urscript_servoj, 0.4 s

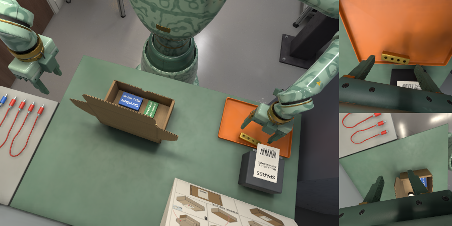R joints 95 36 -72 91 127 -127 8, 556 -195 1014, 10 0 -100, -100 0 -10, 56. L joints 85 86 -95 110 99 -71 36, 432 450 847, 20 -4 -98, 17 98 -1, 93. Torso joints 281. Base. Camera 741 188 1591, -34 -6 -94, -33 94 6
servoj([1.6590, 0.6342, -1.2558, 1.5969, 2.2218, -2.2232, 0.1422]) # right
rq_move(124) # right
servoj([1.4910, 1.4925, -1.6656, 1.9145, 1.7201, -1.2402, 0.6364]) # left
rq_move(39) # left
set_torso([0.281])
set_base([0.000, 0.000, 0.0000])

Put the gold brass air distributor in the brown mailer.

servoj([1.4044, 1.4163, -1.6998, 1.8259, 1.6265, -1.0978, 0.6069]) # left
